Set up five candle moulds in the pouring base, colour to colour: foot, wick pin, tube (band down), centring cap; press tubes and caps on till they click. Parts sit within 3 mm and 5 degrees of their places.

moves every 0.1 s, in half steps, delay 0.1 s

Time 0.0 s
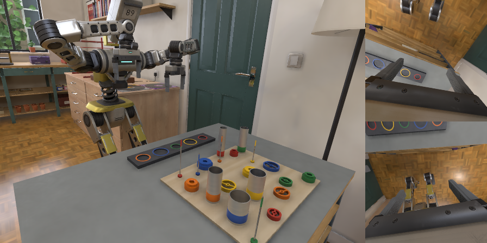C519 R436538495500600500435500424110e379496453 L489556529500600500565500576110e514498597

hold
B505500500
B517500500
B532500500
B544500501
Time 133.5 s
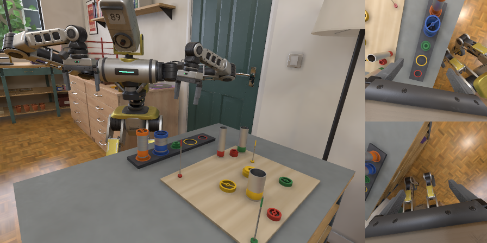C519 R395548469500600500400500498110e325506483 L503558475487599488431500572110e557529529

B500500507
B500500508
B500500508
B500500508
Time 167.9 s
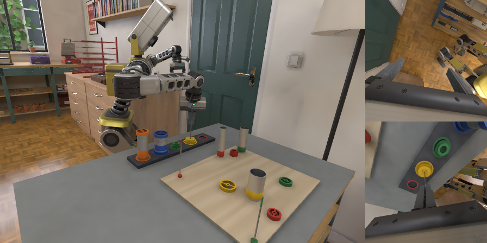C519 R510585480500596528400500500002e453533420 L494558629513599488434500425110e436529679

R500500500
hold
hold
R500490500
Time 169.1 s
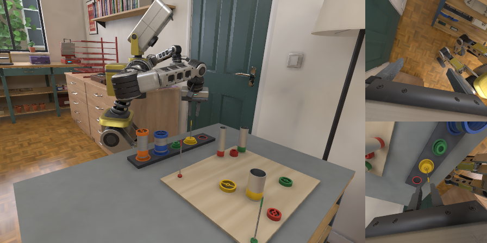C519 R514573473503595529401500511022e451533420 L494558629513599488434500425110e436529679

R534504432505534498540
R536506426505536498540
R537506425505536498527
R537506425506536496500e488508501
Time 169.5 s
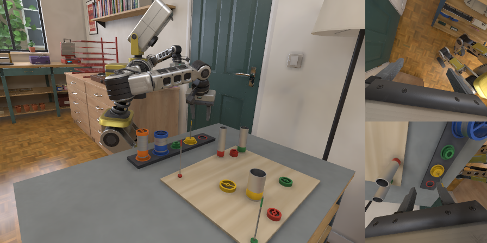C519 R521573458512594532407500536063e447534420 L494558629513599488434500425110e436529679

R536506426504536495500e495510502
R536506426503536497500
R537506425504536495500
R537506425504536495500
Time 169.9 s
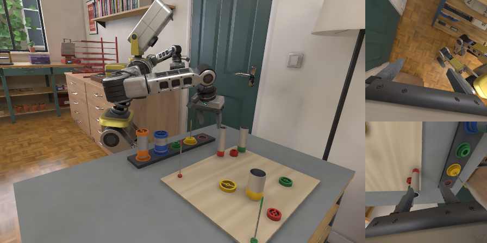C519 R529574441523592531420500560063e446535420 L494558629513599488434500425110e436529679

R537504425504536495500
R537504425503536495500
R538506423503536495500
R538506423503536495500
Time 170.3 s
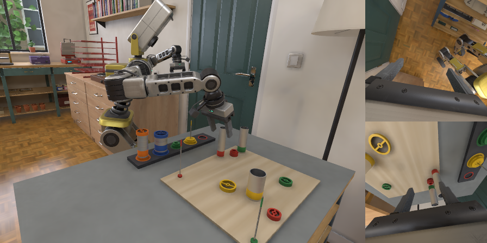C519 R538575424534590526440500580063e449534420 L494558629513599488434500425110e436529679

R536506422503536495500
R535504424503536495500
R536504422501536494500
R536504422501536494500
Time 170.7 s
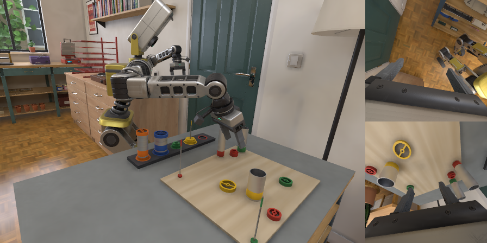C519 R546577407544588518464499593063e454533420 L494558629513599488434500425110e436529679

R536506422501536494500
R534508427499534493500
R530512435499530493500
R523516449500524496500
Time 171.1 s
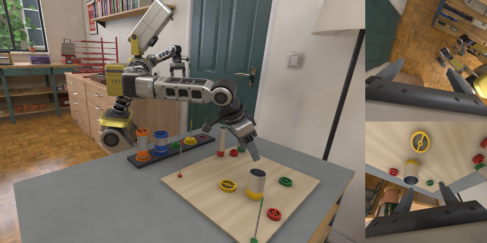C519 R553578390551586506489500599063e463532421 L494558629513599488434500425110e436529679

R517522464499518497500
R509520480
R503516493
R500508500
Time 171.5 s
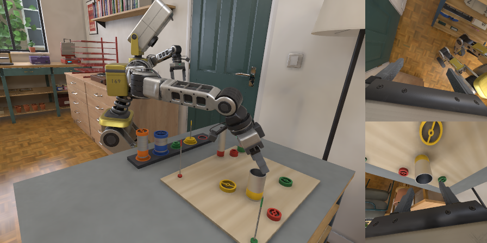C519 R557582384553585500500500600063e467532423 L494558629513599488434500425110e436529679

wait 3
R500500500
hold
hold
R500506500
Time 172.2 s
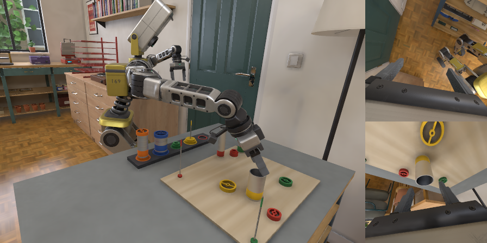C519 R557583384553585500500500600063e467532423 L494558629513599488434500425110e436529679

R498514499
R498528499
R500536500
R500538500
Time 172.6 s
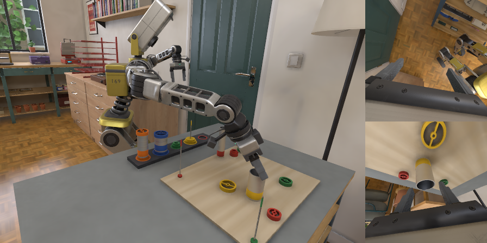C519 R556589384553585500500500600063e467533423 L494558629513599488434500425110e436529679

R500534500
R500524500
R500512500
R500504500
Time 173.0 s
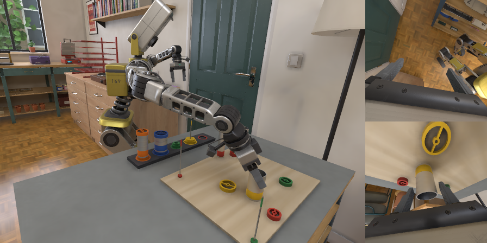C519 R556594384553585500500500600063e468534423 L494558629513599488434500425110e436529679

hold
R500500500500502500460
R500500500500500500460
R500500500500500500460
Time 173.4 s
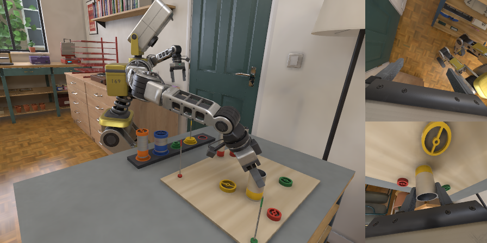C519 R556594384553585500500500600047e468534423 L494558629513599488434500425110e436529679

R500500500500500500490
R500500500500500500490
R500500500500500500490
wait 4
R500490500
R499480502
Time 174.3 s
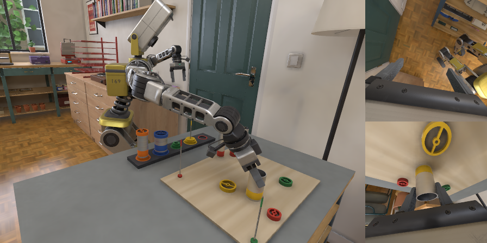C519 R556593384553585500500500600047e468534423 L494558629513599488434500425110e436529679

R497466505500498500500
R494458513500494500500
R487458527500488500500
R483464541501484498500
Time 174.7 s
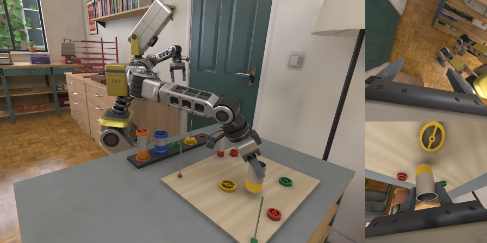C519 R555585387553585502495501600047e463533422 L494558629513599488434500425110e436529679

R477472555500478500500
R471476568502472501500
R466476579502468501500
R462476586500464500500
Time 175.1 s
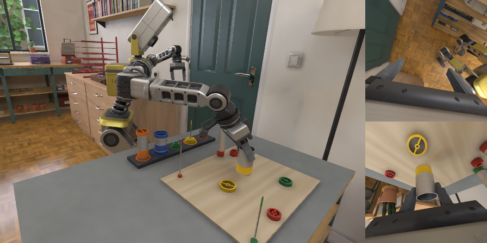C519 R549579401551585512476500597047e453533420 L494558629513599488434500425110e436529679

R461476590500462500500
R458478591502462501500e460506501
R458478591502462501500e468510503
R459476589502462501500e473508501
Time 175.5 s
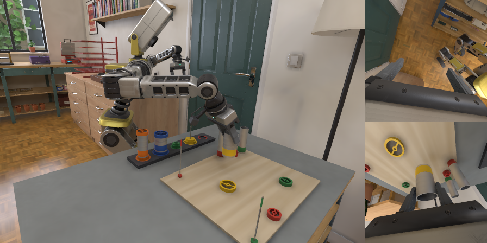C519 R539574421546585526450501586047e443534420 L494558629512599488434500425110e436529679

R461476590502462501500e478502501
R458476591502462501500e479502502
R458476591502464501500e484506501
R459476589502464501500
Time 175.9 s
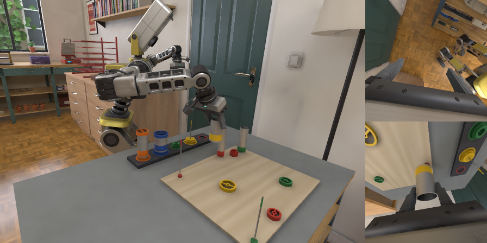C519 R530569441537585538428500569047e439535420 L494558629513599488434500425110e436529679

R457476588502462501500
R457476588502462501500
R457476588502462501500
R458478586500462500500
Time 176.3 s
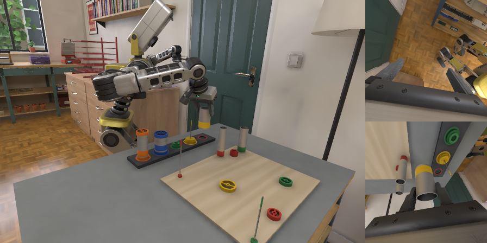C519 R520564460524585547411500546047e439535420 L494558629513599488434500425110e436529679

R460480581500466500500
R463482575502468501500
R470492561502474501500
R477502545502480501500
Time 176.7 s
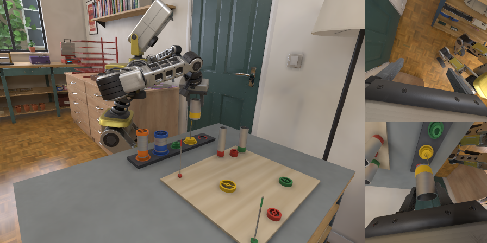C519 R512560476512585551403500523047e442534420 L494558629513599488434500425110e436529679

R487508527502488501500
R495510511
R499508502
hold
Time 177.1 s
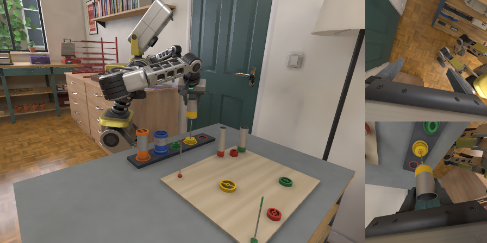C519 R511562480509585552402500518047e443534420 L494558629513599488434500425110e436529679

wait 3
R500502500
R500506500
R500510500e499506502
R500510500e499506502
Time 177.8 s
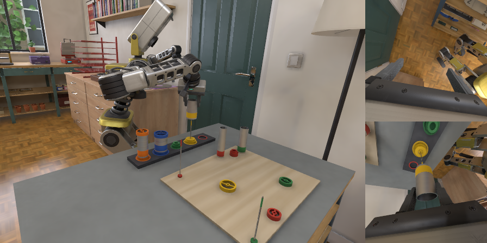C519 R511563480509585552402499518047e443534420 L494558629513599488434500425110e436529679

R501510498e497506501
R500510500e498500499
R500510500
R500510500
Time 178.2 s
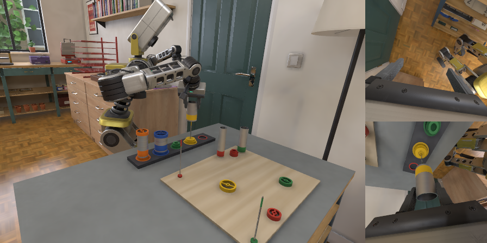C519 R511566480509585552402499518047e442535420 L494558629513599488434500425110e436529679

R500510500
R500510500
R500508500
R500504500
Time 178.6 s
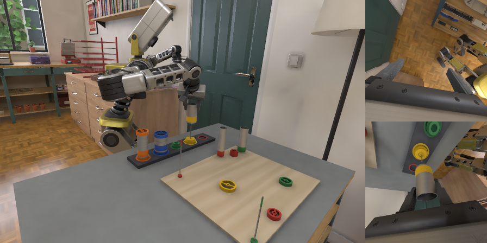C519 R511568480509585552402500518047e442534420 L494558629513599488434500425110e436529679

hold
hold
R500508500
R500520500
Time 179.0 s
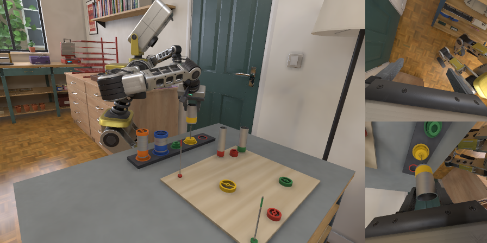C519 R511569480509585552402500518047e442534420 L494558629513599488434500425110e436529679

R500538500
R500552500
R501560498
R501562498
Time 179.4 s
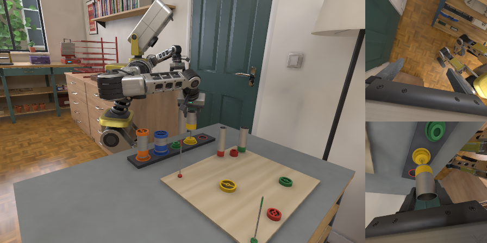C519 R511580480509585552402499518047e441534420 L494558629513599488434500425110e436529679

R500550500
R500534500
R500522500
R500516500
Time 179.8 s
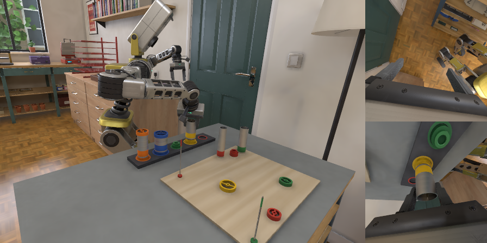C519 R511589480509585552402500518047e441533420 L494558629513599488434500425110e436529679

R500514500
R500514500
R500518500
R498528499
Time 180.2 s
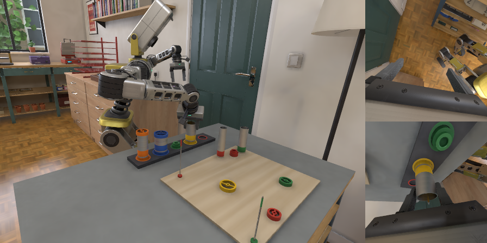C519 R511590480510585553402500518047e442533420 L494558629513598488434500425110e436529679

hold
R500528500
R500528500497500501500
hold
hold
